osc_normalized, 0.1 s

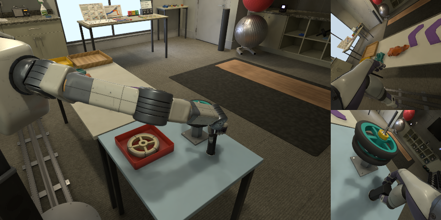R 461 -685 122, 0 0 -100, 100 -3 0, 27, tips 15 28 124, 23 69 125, 6 70 125, -10 40 61, -21 40 56. L 404 476 397, 0 0 -100, -100 0 0, 96, tips 15 12 123, 21 -106 124, 4 -106 125, -13 -107 122, -28 -104 102. Base. Camera -328 -791 765, 77 34 -54, 40 -92 0

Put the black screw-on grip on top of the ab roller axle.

[0.001, -0.002, 0.148, 0.000, 0.000, 0.000, 0.75, -0.007, -0.027, 0.013, 0.001, 0.017, 0.000, -0.002, 0.017, 0.006, 0.000, 0.000, 0.000, 0.000, 0.000, 0.000, 0.000, 0.000, 0.000, 0.000, 0.000, 0.000, -1.00, 0.000, 0.000, 0.000, 0.000, 0.000, 0.000, 0.000, 0.000, 0.000, 0.000, 0.000, 0.000, 0.000, 0.000, 0.000, 0.000, 0.000, 0.000]
